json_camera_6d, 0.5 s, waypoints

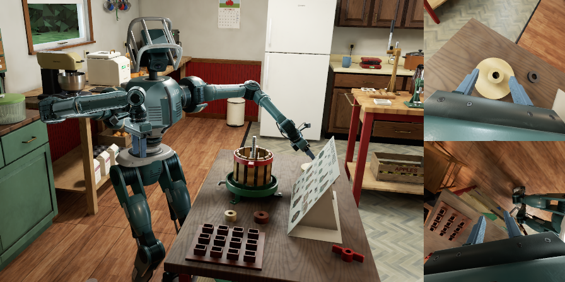R -264 41 1411, -1 94 33, -67 -25 70, 40. L 497 72 1948, 63 69 36, 16 33 -93, 66. Base. Camera 799, 2 -94 -34
{"right": {"position": [-0.264, 0.041, 1.411], "rotation": [-0.746, 0.212, -0.632, -0.666, -0.252, 0.702], "gripper": 0.040}, "left": {"position": [0.497, 0.072, 1.948], "rotation": [0.757, -0.646, -0.099, 0.163, 0.334, -0.928], "gripper": 0.066}, "base": [0.000, 0.000, 0.000]}

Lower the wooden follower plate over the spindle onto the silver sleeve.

{"right": {"position": [-0.221, 0.064, 1.419], "rotation": [-0.573, 0.180, -0.800, -0.818, -0.189, 0.544], "gripper": 0.082}, "left": {"position": [0.502, 0.094, 1.951], "rotation": [0.757, -0.646, -0.099, 0.163, 0.333, -0.929], "gripper": 0.066}, "base": [0.000, 0.000, 0.000]}
